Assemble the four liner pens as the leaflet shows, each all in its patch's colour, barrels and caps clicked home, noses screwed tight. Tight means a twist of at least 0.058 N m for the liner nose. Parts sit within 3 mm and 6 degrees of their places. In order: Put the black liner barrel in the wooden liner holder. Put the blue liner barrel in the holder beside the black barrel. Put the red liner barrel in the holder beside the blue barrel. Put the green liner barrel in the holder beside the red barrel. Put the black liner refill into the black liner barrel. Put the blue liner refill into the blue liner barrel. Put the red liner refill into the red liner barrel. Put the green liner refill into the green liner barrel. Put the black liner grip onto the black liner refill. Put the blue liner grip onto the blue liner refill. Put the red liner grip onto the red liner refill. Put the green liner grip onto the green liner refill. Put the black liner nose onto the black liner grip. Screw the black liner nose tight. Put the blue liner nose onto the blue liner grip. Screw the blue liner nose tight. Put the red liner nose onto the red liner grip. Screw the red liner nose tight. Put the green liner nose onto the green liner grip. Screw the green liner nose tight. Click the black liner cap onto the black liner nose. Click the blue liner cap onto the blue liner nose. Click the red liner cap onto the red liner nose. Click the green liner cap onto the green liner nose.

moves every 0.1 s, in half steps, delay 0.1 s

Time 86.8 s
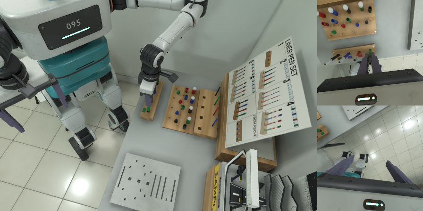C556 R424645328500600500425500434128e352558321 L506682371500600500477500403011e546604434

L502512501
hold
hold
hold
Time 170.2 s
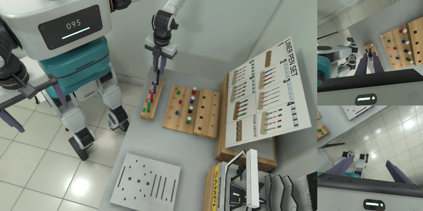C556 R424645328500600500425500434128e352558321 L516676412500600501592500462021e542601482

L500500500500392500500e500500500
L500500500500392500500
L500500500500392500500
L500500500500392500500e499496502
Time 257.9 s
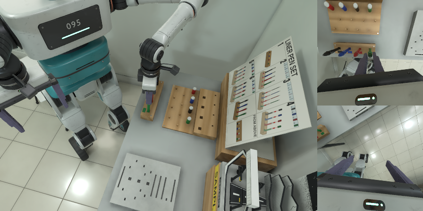C556 R424645328500600500425500434128e352558321 L506676371500600500506500400020e544593434

L500500500500392500500
L500500500500392500500
L500500500498392499500e500490504
L500500500498392499500
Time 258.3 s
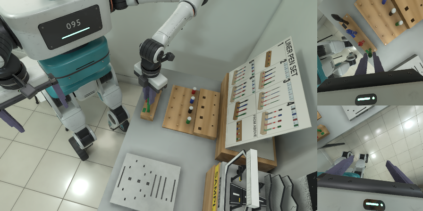C556 R424645328500600500425500434128e352558321 L506677371500600501578500437020e544592433

L500500500500392500500e497486501
L500500500500392500500
L500500500500392500500
L500500500500392500500e497488501
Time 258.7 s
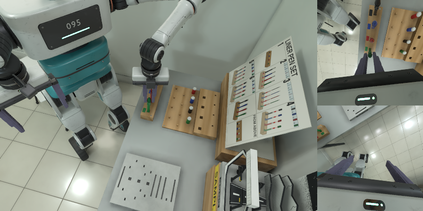C556 R424645328500600500425500434128e352558321 L506676371500600500599500516020e543589433

L500500500500392500500
L500500500500392500500
L500500500500392500500e494484499
L500500500500392500500
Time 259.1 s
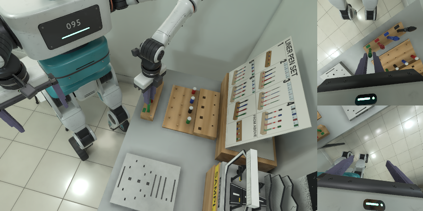C556 R424645328500600500425500434128e352558321 L506677371500600500555500584020e543587433

L500498500500392500500
L499500502500392500500
L500500500500400500500
L500500500500438500500
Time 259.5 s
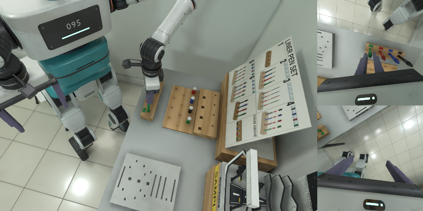C556 R425645328500600500425500434128e352558321 L506676371500600500474500597020e541584433

L500500500
hold
L500500500500500500479
hold
hold
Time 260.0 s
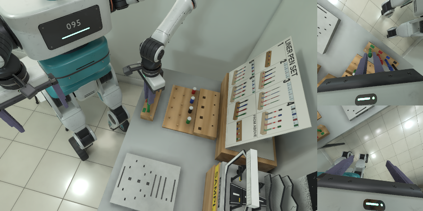C556 R425645328500600500425500434128e352558321 L506676371500600500449500586020e541583433

hold
hold
hold
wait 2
L500500500500546500500e499500497
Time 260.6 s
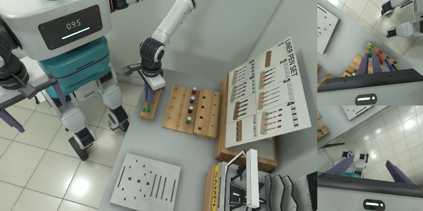C556 R424645328500600500425500434128e352558321 L506676371500600500449500586013e541583433

L500500500500592500500
L500500500500608500500
L500500500500608500500
L500500500500608500500e503510499
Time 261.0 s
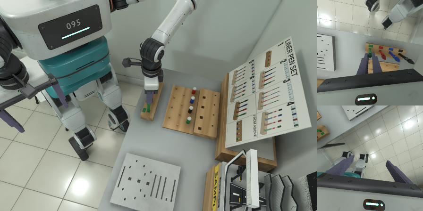C556 R424645328500600500425500434128e352558321 L506676371500600500503500600013e542585433

L500500500500608500500
L500500500500608500500
L500500500500608500500
L500500500500608500500e501506498
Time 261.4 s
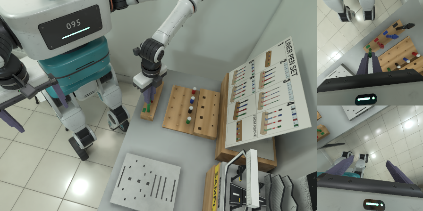C556 R424645328500600500425500434128e352558321 L506677371500600500576500565013e543588433

L500500500500608500500
L500500500498608499500
L500500500498608499500
L501500498500608500500e502506501
